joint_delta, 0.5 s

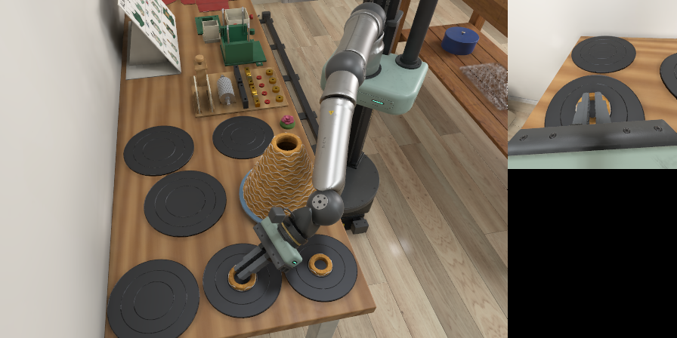R joints -7 76 18 37 -87 48 -88, 908 42 855, 71 -49 -50, -57 -82 0, 8. Torso joints 460. Camera 1236 255 1621, -58 -33 -75, -49 87 0

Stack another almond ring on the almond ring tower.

R497512494496497496511501
